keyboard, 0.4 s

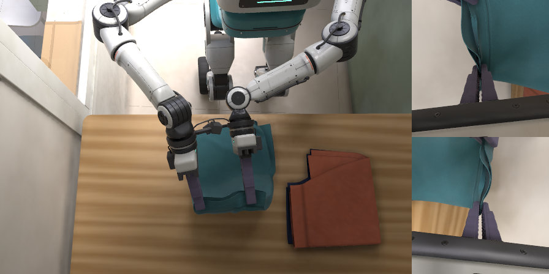R -15 939 70, 21 65 -73, 5 -75 -66, 7. L 117 941 81, 13 26 -96, -2 97 26, 5. Base. Camera 1193, 0 97 25, 100 0 0

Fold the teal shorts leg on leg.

R> d1 L> d2 f1 x1
